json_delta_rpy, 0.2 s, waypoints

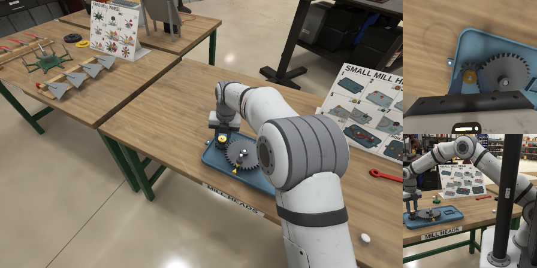R 243 644 69, 0 0 -100, 83 -55 0, 33. Base. Head 65 49. Camera -44 221 669, 28 60 -75, 91 -42 0

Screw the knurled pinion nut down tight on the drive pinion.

{"arm": {"position": {"x": 0.6, "y": 0.0, "z": -0.5}, "rotation": {"roll": 0.0, "pitch": 0.0, "yaw": -28.8}, "grip": 0.23}, "base": {"forward": 0.5, "left": 0.1, "turn_left": -0.1}}
